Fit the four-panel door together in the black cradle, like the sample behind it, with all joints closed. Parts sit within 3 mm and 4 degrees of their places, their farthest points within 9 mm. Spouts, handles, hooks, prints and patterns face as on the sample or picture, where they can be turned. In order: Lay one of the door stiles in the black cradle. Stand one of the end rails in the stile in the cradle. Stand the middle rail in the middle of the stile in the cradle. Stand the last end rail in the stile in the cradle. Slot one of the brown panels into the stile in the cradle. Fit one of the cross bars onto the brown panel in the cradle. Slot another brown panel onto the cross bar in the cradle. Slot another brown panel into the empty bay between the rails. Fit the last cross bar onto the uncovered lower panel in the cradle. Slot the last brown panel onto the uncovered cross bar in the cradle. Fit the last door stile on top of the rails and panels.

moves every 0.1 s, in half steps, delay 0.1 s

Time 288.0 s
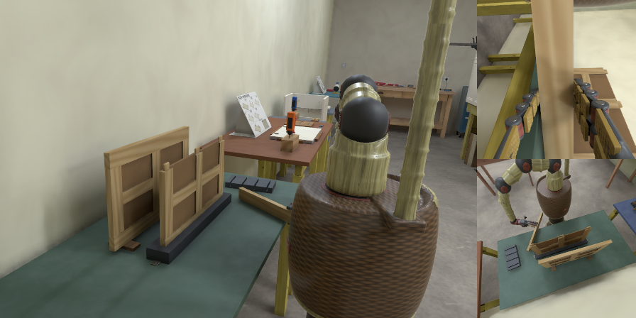C516 R560650579424502435499400498049e607549592

R499508497
R499496497
hold
hold
hold
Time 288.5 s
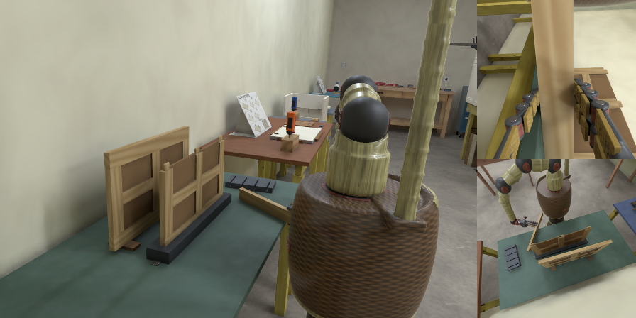C516 R560651579424503436499400498049e607549592

hold
hold
R500498500500500500517
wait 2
R499498497
hold
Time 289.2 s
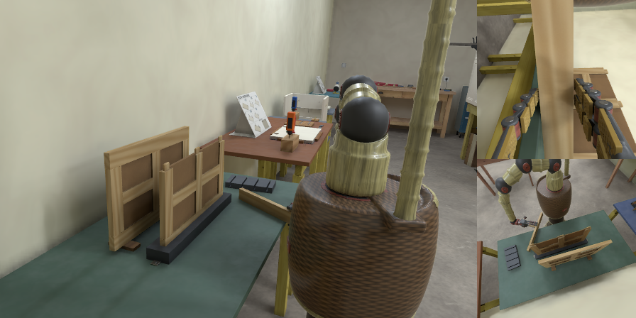C516 R560651579424502435499400498063e607550592

R499496497
hold
hold
R499498497503500497500
R501496498511500485500
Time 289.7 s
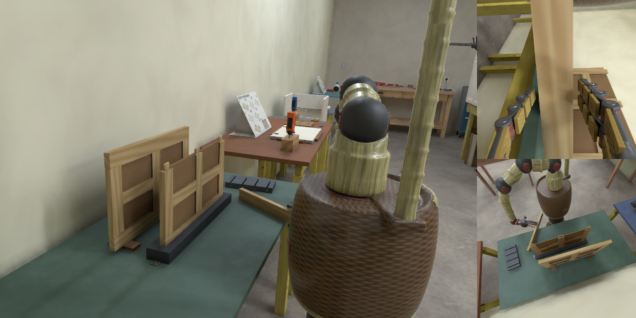C516 R560651579424503436498400497066e607549592

R500492500522500475500
R502490501531500464500
R501490498536500457500
R501488498538500453500
R501488498539498452500
